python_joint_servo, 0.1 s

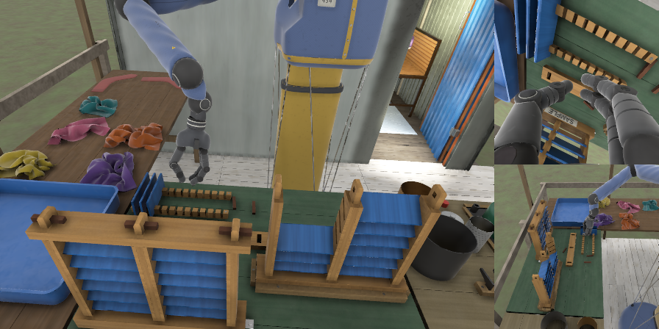R joints 62 71 -85 113 -65 -34 15, 651 -521 961, 28 -16 -95, -31 92 -25, 13, tips 0 -18 176, 15 17 178, -15 18 178. Torso joints 928. Base. Camera 1442 -305 1613, -81 -2 -59, -5 100 4
arm.servo_j([1.077, 1.243, -1.480, 1.969, -1.135, -0.599, 0.263])
arm.gripper.move(0.013)
arm.move_thumb(0.000, -0.018, 0.176)
arm.move_index(0.015, 0.017, 0.178)
arm.move_middle(-0.015, 0.018, 0.178)
torso.move(0.928)
base.move(0.000, 0.000, 0.000)

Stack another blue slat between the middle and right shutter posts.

arm.servo_j([1.085, 1.274, -1.486, 1.904, -1.187, -0.498, 0.334])
arm.move_index(0.015, 0.016, 0.178)
arm.move_middle(-0.015, 0.017, 0.178)
